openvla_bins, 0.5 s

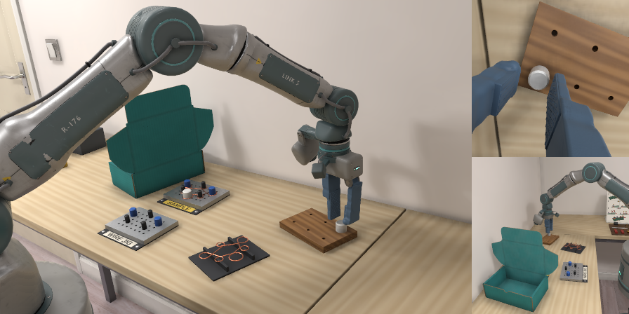R 220 124 1066, 10 93 36, -59 -24 77, 32. Base. Camera 1372, -9 -93 -36

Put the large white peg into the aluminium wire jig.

130 139 133 128 128 128 91 128 128 128
